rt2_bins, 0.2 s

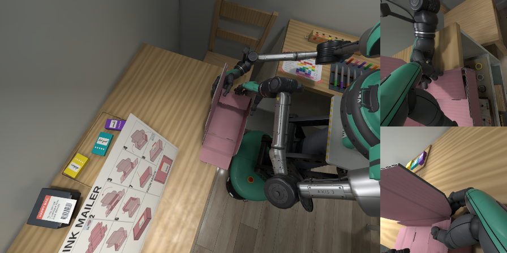R 480 -68 859, -16 97 -20, 95 9 -30, 26, tips 21 33 124, 23 79 125, 7 69 126, -10 41 65, -21 40 58. L 366 -37 902, 9 29 -95, -52 83 20, 96, tips 15 12 123, 21 -106 124, 4 -106 125, -13 -107 122, -28 -104 102. Base. Camera 472 417 1570, 11 -36 -93, -93 -36 2

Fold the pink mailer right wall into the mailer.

0 128 128 128 128 128 128 192 128 128 128 128 128 128 128 128 128 128 128 128 128 128 128 127 115 128 135 125 87 0 128 128 128 128 128 128 128 128 128 128 128 128 128 128 128 128 128 128
